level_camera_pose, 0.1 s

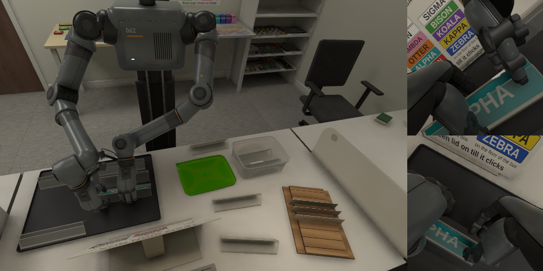R -330 771 459, 4 79 61, 21 59 -78, 24, tips 17 25 124, 25 63 125, 6 69 124, -13 41 61. L -250 792 474, 1 100 -5, -22 5 97, 46, tips 16 8 123, 24 -55 122, 6 -55 120, -13 -54 117. Base. Camera 814, 5 68 73, 100 -7 0
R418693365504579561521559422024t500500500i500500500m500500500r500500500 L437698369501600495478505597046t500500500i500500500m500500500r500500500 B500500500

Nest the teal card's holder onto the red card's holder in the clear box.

R417692365504579561521559422026t500498500m500501500 L437698369501600495477505597030t500488502i500504499m500503499r500504498
